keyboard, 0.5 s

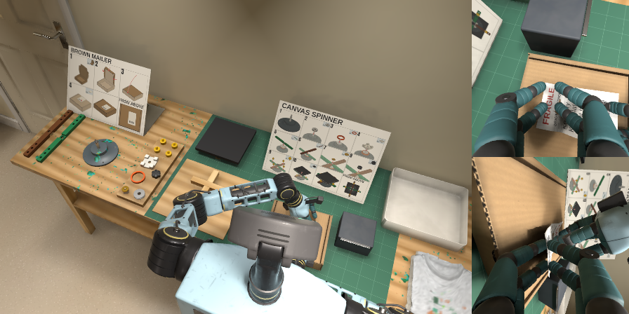R 228 1189 599, 28 48 83, 16 -88 46, 0, tips 18 -10 128, 19 3 126, -19 4 126, -19 -9 129. L 266 1195 679, 49 87 -5, -14 2 -99, 12, tips 18 14 131, 19 -14 131, -19 -12 131, -19 15 131. Base. Camera 1270, 0 78 63, 100 0 0

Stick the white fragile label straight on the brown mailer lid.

R> a1 s1 z8 thumb 0 -7 3 index 0 12 5 middle 0 11 5 ring 0 -11 4 L> middle 0 -2 0
